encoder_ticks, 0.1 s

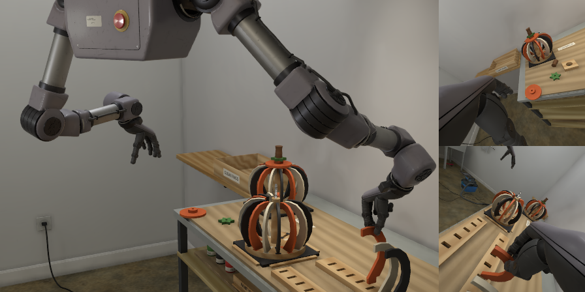R joints -6 46 74 88 -66 -88, 341 -494 188, 1 1 -100, 48 88 2, 2, tips 14 36 124, 21 54 126, 5 54 125, -11 40 64, -27 37 58. L joints -20 14 117 9 -59 7, 372 324 259, 0 0 -100, -100 0 0, 96, tips 15 12 123, 26 -105 124, 5 -106 125, -16 -106 122, -40 -102 103. Torso joints 789. Base. Camera -971 -943 697, 80 57 -21, 58 -82 0
1979,2568,2890,3051,1293,1050,2,14,36,124,21,54,126,5,54,125,-11,40,64,-27,37,58,1817,2203,3379,2145,1374,2129,96,15,12,123,26,-105,124,5,-106,125,-16,-106,122,-40,-102,103,789,0,0,2048

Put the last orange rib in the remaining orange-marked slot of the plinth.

1975,2554,2953,3015,1312,1131,0,20,72,106,19,34,117,5,39,116,-11,40,61,-27,37,56,1817,2203,3379,2145,1374,2129,96,15,12,123,26,-105,124,5,-106,125,-16,-106,122,-40,-102,103,789,0,0,2048
